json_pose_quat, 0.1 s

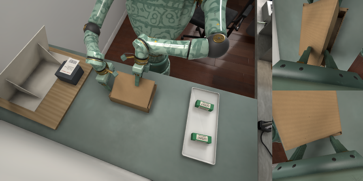R 514 -118 91, 0 22 -98, 100 2 0, 80. L 476 29 137, 36 1 -93, -93 -2 -36, 45. Base. Camera 832 174 820, -39 -18 -90, -35 94 -4
{"right": {"position": [0.514, -0.118, 0.091], "rotation": [0.078, -0.696, -0.709, -0.078], "gripper": 0.080}, "left": {"position": [0.476, 0.029, 0.137], "rotation": [0.134, -0.702, 0.688, -0.128], "gripper": 0.045}, "base": [0.000, 0.000, 0.000]}

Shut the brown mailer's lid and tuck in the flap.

{"right": {"position": [0.514, -0.118, 0.086], "rotation": [0.073, -0.697, -0.709, -0.077]}, "left": {"position": [0.472, 0.029, 0.125], "rotation": [0.168, -0.695, 0.680, -0.163]}}
